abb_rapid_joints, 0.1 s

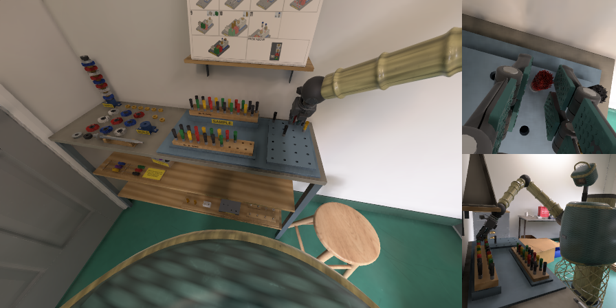R joints 137 26 37 111 -95 -40 79, 810 -119 63, 55 3 -84, 5 -100 0, 25. Torso joints 418. Base. Camera 127 20 486, 66 17 -73, 25 -97 0
MoveAbsJ [136.8,26.3,36.5,111.3,-95.2,-40.3,78.9], vmax, fine, tool0;
g_MoveTo 25.0;
Set_torso [418.0];
Set_base [0.0,0.0,0.0];

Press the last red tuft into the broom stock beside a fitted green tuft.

g_MoveTo 0.0;
